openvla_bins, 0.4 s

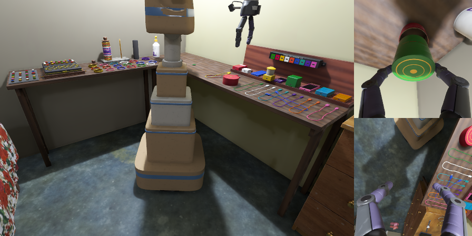R 277 -316 804, -2 87 49, 65 -36 67, 89, tips 0 -53 146, 0 53 146. L -19 -719 1813, 12 64 76, -92 -21 33, 84, tips 0 52 146, 0 -49 146. Base. Camera 1142, 3 -87 -49

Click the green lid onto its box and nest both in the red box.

128 128 128 128 128 128 181 128 128 128 128 128 128 124 132 127 128 128 128 139 128 128 128 128 128 128 128 128 128
